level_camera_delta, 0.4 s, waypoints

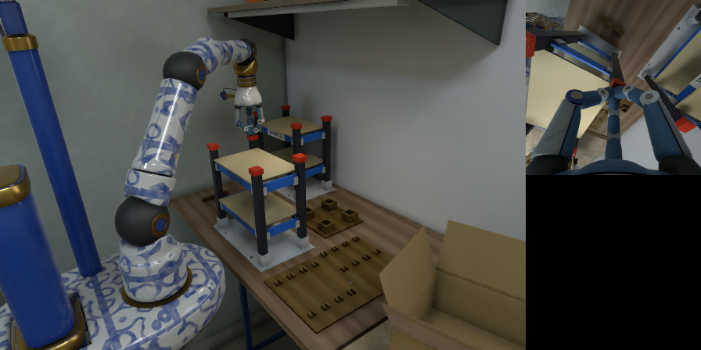R -65 347 1165, -1 100 1, 84 1 54, 0, tips 0 -5 142, 5 4 143, -5 4 143. Base. Camera 649, -3 40 92, 100 7 0

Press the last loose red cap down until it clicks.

R500480490499500500520t500485504i512505504m488506504 B500500500
